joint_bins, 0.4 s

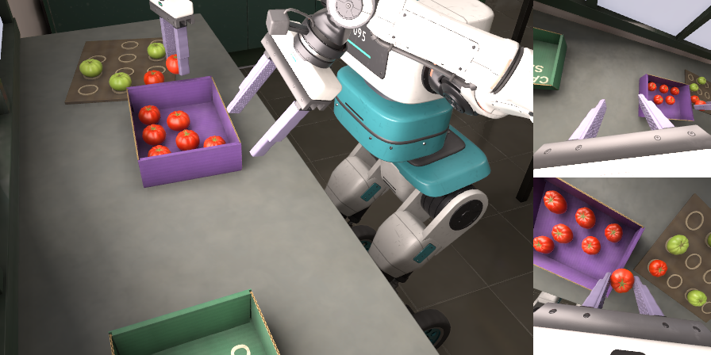R joints 122 45 -108 91 -68 95 31, 480 -256 110, 0 0 -100, 22 -98 0, 51. L joints 142 61 -111 109 -66 73 59, 481 222 224, 46 -32 -83, 10 -91 41, 75. Torso joints 215. Base. Camera 714 852 673, -30 -71 -63, -92 39 0

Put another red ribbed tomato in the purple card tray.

126 89 137 131 140 117 167 99 128 128 128 128 128 128 128 150 128 128 128 128
